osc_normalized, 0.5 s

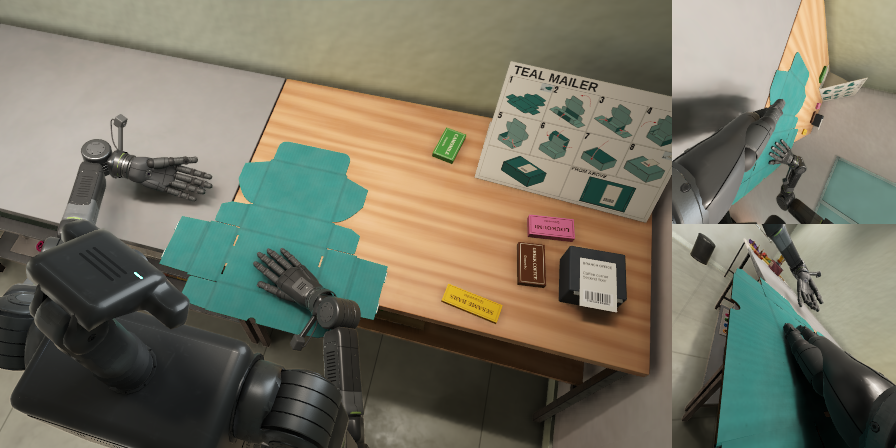R 345 -40 730, 22 31 -92, 40 84 38, 31, tips 55 104 74, 27 145 95, 4 155 100, -18 145 97, -40 123 85. L 491 251 904, -30 -88 35, -47 46 75, 14, tips 56 -104 74, 25 -135 106, 4 -131 119, -13 -114 119, -40 -123 85. Base. Camera -88 -335 1969, 45 16 -88, 28 -96 -4

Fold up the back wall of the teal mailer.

[0.006, 0.002, -0.005, 0.000, 0.000, 0.000, 0.67, 0.000, 0.000, 0.000, -0.005, -0.006, 0.010, 0.007, -0.014, 0.011, 0.000, 0.000, 0.000, 0.000, 0.000, 0.000, 0.037, -0.002, -0.047, -0.050, 0.101, 0.036, 0.71, 0.000, 0.000, 0.000, 0.000, 0.000, 0.000, 0.000, 0.000, 0.000, 0.000, 0.000, 0.000, 0.000, 0.000, 0.000, 0.000, 0.000, 0.000]
